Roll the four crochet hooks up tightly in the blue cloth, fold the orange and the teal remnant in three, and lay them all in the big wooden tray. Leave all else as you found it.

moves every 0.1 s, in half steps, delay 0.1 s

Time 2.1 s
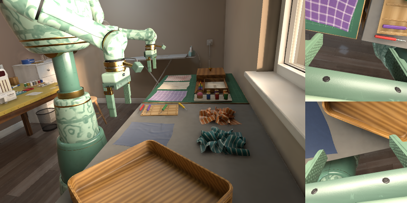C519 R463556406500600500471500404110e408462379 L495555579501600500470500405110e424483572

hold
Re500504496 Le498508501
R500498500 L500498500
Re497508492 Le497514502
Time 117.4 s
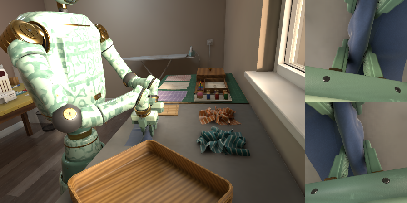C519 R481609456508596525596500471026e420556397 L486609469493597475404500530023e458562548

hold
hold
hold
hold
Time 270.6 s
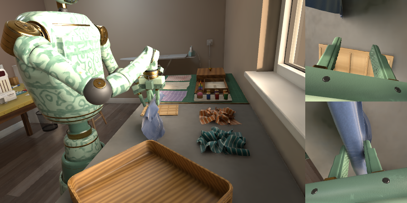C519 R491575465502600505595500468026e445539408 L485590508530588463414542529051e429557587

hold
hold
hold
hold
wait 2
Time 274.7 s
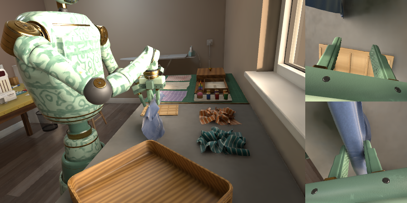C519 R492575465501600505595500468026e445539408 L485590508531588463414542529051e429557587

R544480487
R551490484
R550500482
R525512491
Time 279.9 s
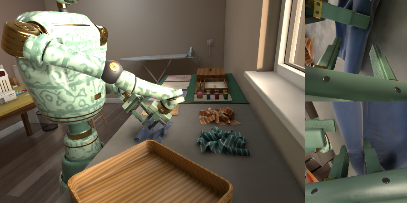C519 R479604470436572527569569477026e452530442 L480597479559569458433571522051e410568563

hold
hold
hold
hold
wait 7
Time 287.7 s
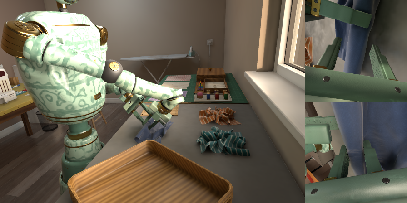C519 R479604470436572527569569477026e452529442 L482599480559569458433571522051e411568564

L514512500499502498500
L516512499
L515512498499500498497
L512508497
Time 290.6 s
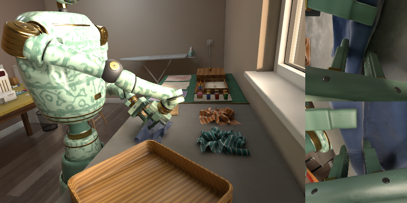C519 R478604469436572527568569477026e452529442 L487605479560568457434572522026e416569564

hold
hold
hold
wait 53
R500498500500500500504e497516483
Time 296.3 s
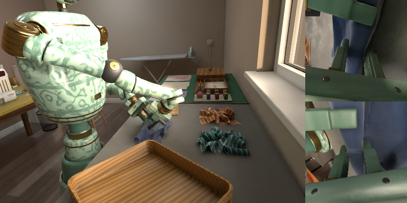C519 R478604470436572527568569477026e452529442 L487605479560568457434572522026e416569564

R500498500500502500509e492526472
Re492524477
R499498498500500500506 L500498500500500500497
R500494500
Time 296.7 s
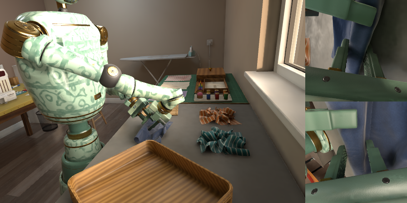C519 R479604469436572527568569477041e450533439 L487605479560568457434572522025e416569564

R504488500502500499506
R506486494
R510482489501500502506
R515478486
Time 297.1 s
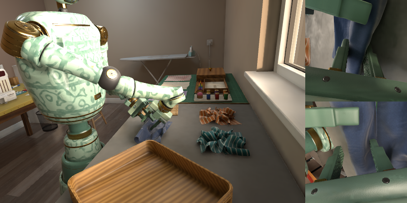C519 R480602469437572527569569477053e450535436 L487605479560568457434572522024e416569564

R518476487500500500500
R514482489501502494500 L498500501503500505500
R507488489501504487500 L497502499505500511500
R498490482501506478500 L497502499506500517500
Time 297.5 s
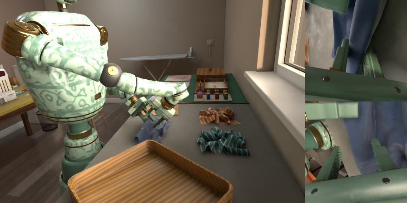C519 R483598466438574529570568477053e452532435 L487605479558570458432570523024e416569564

R495488482500506474500 L498502501508500523500
R496488486502506473500 L497502502510500527500
R498488489503508472500 L496502500510500527500
R497490492503508472500 L496502500509500525500
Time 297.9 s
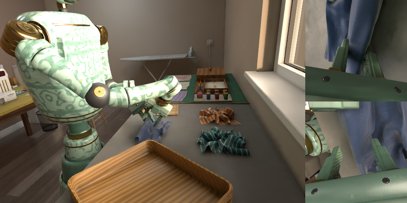C519 R483595463456584531581553474053e442546418 L486606479545581463421556527024e419570559

R498490494503506472500 L496502500509500525500
R498492497500504474500 L497502502510500527500
R497492499496504474500 L497500502510500527500
R494494502493502474500 L496502500509500530500
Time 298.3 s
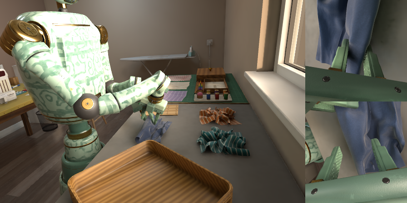C519 R483593461476591533589535470053e433553411 L485607480528591469412537530024e423571551

R490496504492500472500 L496500500509500530500
R487496506492500472500 L496500500510500527500
R487496506491500475500 L497500502509500525500
R490498504495498484500 L497500502506500517500
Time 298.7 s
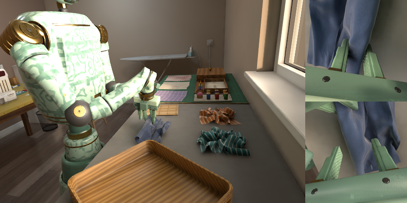C519 R481592462496596528594514468053e426557408 L485607480508597475407516532024e427572542

hold
R500498500500500500500
hold
hold
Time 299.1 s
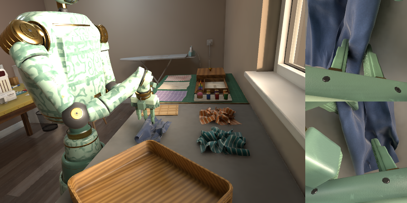C519 R480592462500597526594509468053e423559408 L484607480503597477406511532024e429571538

hold
R495500503495500489500 L498500501503500512500
R489500505492500477500 L496500500508500523500
R484500505490500473500 L494502502510500527500
R484502508490500473500 L494502502510500527500
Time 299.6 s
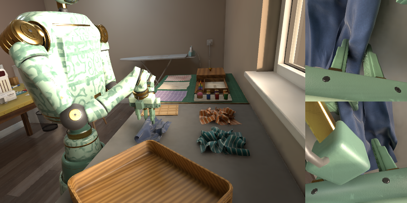C519 R479592463508597523595500468053e420560407 L484607480496598480405502532024e431571534

R483502511489500471500e460520504 L494502502508500528500e525488458
R484502512489500471500 L494502502509500530500e535488473
R486504511489500471500 L494502502511500529500e545488488
R490506511490500473500 L496504500510500527500e555488508
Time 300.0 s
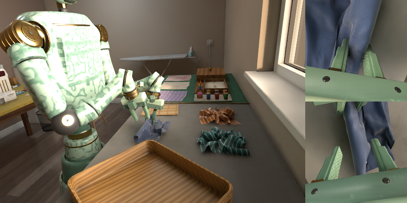C519 R476592465528595516592478468053e412564407 L483606480476596486407482532024e436568525

R496504512490500473500 L494502502508500528497
R500504514489500471500 L493502504509500530500
R505506516489500471500 L492504505510500531500e575472533
R508508516490502473500 L492504505510498531500e571468526
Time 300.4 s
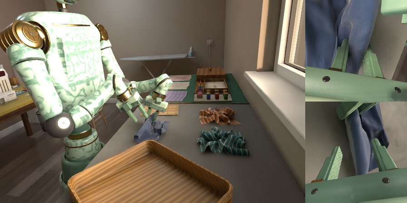C519 R475594467547588508585457471053e407566407 L483605480458590493413462530024e450565529

R507510519490502473500 L490504506510498531500e560468512
R507510522490500473500 L490504506510500531500e550468501
R507508522491500475500 L492504505511498529500e543470497
R507508519493500481500 L493504504508498523500e533474493
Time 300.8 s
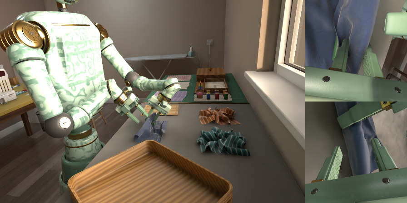C519 R476596471564577501574438474053e406566408 L482604480440580499423442527024e464557532

R505506516493500485500 L493506507506500517500e522480493
R505504511495500489500 L493506507506500513500e515486493
hold
R501500502
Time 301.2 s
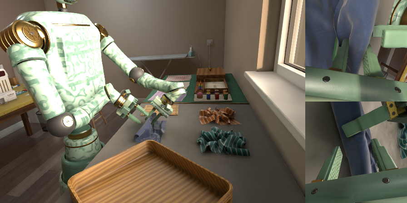C519 R477597475573569497566429477053e407567411 L482604480430571502431432524024e470552530

hold
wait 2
L495508503501500502500
R500500500
R502502499
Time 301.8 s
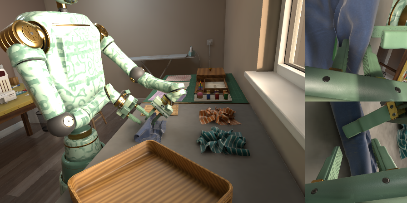C519 R478597475573568497566428477053e407567411 L482604480429571502432431523023e471552530

hold
hold
hold
hold
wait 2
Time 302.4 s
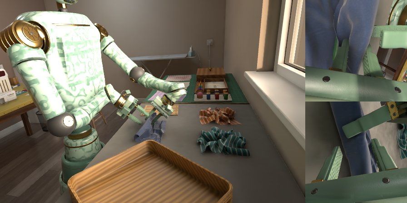C519 R478598475573568497566428477053e407567411 L482604480429570502432431523023e471552530

hold
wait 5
R496492493503500505500 L495506503
R492484484505498511500
R488478474507498519500 L495504503e504498510
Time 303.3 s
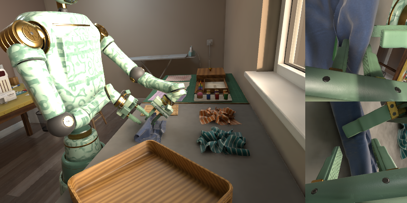C519 R478597474572569498567430477053e407567410 L482604480429570502432431523023e471552530

R487476468509498522497 L495502503e507496512
R489480467510500524500 Le506496510
R490484466510500527497 L497500502
R492488465510500527500
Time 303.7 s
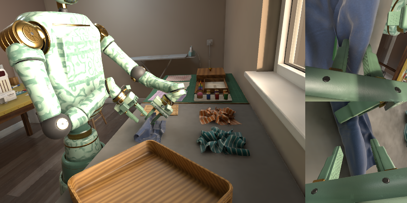C519 R475592468561579504577442473050e405566406 L481604481429570502432430523023e472551532

R492490465510500527497 Le506494506
R493492467510500527500
R494494468510500527497 L500500500
R495496470510500527500 Le508494505
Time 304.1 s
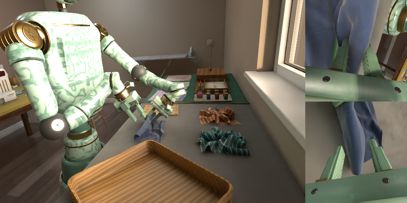C519 R473590461543589511587461470044e405565402 L481604481429570503432430523023e473550533

R497498469510500527497e519486478 L498498501
R500498469509500525500
R501496471509500525497
R500498474509500522500
